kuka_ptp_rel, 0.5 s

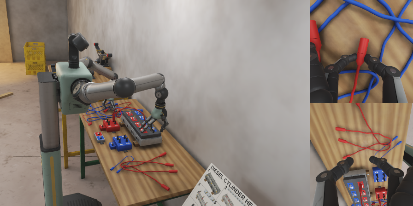R joints 144 62 -139 109 -84 21 -47, 460 -418 293, -1 -1 -100, -100 10 1, 33, tips 0 -26 145, 23 102 129, 0 25 146, -23 102 129. L joints 87 66 -119 72 -71 22 52, 414 519 21, -23 -21 -95, -72 70 2, 10, tips 0 13 143, 23 -95 136, 0 -14 145, -23 -93 137. Torso joints 829. Base. Camera -190 -1624 1026, 42 82 -38, 90 -42 9

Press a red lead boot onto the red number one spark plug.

L: GRIP(0.0)
L: SET_index({index_x 0.0, index_y 5.7, index_z 3.8})
L: SET_ring({ring_x 0.0, ring_y 1.0, ring_z 1.1})
